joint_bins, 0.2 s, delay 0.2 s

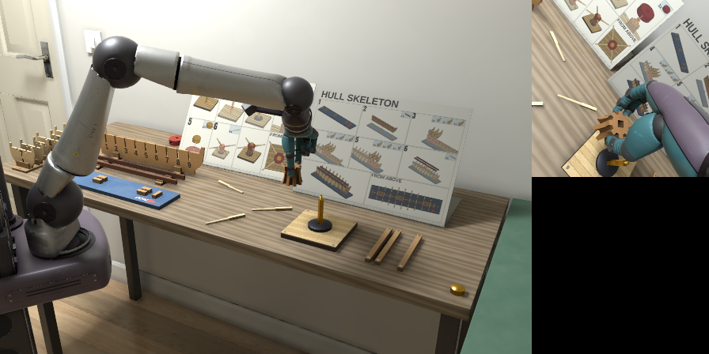R joints 29 30 9 73 34 71 -86, 588 -103 951, 0 0 -100, 58 82 0, 33, tips 15 22 124, 24 70 125, 6 70 125, -10 43 56, -22 42 50. Torso joints 516. Base. Camera 28 -1144 1439, 39 83 -40, 90 -43 -1

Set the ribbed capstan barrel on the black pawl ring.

130 139 128 111 126 136 125 48 128 128 128 128 128 128 128 128 128 128 128 128 128 128 128 128 128 128 128
